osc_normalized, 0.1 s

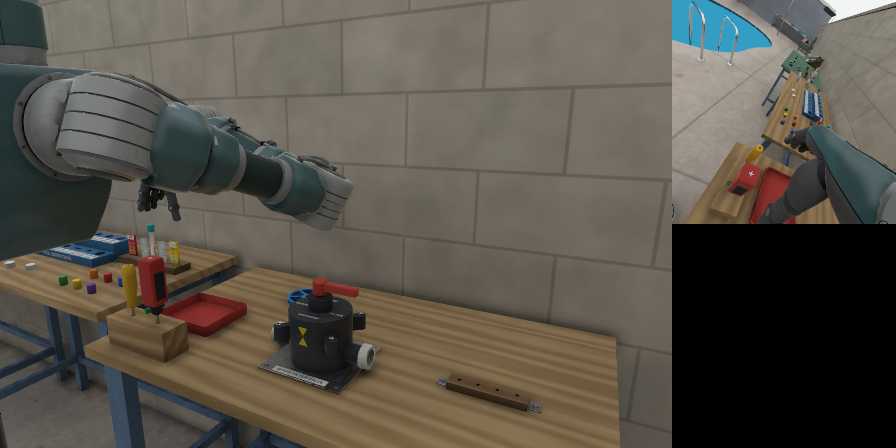R 386 183 330, -8 7 -99, 9 99 7, 96, tips 15 -12 123, 21 106 124, 4 106 125, -13 107 122, -28 104 102. Base. Camera -266 -640 538, 84 49 -24, 50 -87 -1

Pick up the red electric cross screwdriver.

[-0.026, 0.021, -0.024, -0.020, -0.029, 0.039, -1.00, 0.000, 0.000, 0.000, 0.000, 0.000, 0.000, 0.000, 0.000, 0.000, 0.000, 0.000, 0.000, 0.000, 0.000, 0.000, 0.000, 0.000, 0.000]
